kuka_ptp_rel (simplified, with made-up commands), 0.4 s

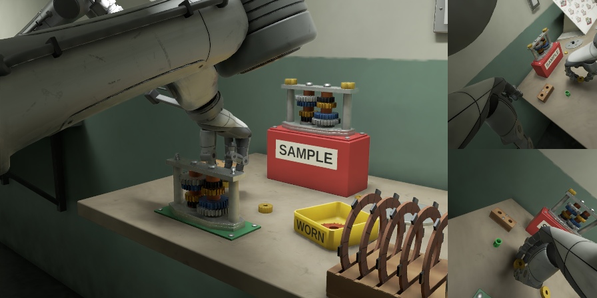R joints 109 12 -87 71 -102 60 -117, 582 259 40, 0 0 -100, 89 45 0, 18, tips 16 34 133, 26 68 135, 7 68 135, -11 46 61. L joints 18 85 20 125 84 -95 37, 500 480 189, 0 0 -100, -100 0 0, 104, tips 9 10 133, 25 -112 135, 6 -113 135, -11 -113 131. Torso joints 506. Camera 236 -559 303, 38 90 -23, 92 -39 -1

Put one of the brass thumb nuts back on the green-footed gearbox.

R: PTP_REL {A1 0.55, A2 5.10, A3 5.44, A4 3.16, A5 6.79, A6 -1.11, A7 -16.48}
R: GRIP(3.4)
L: PTP_REL {A1 -0.04, A2 -0.03, A3 0.05, A4 -0.03, A5 -0.01, A6 0.00, A7 -0.05}
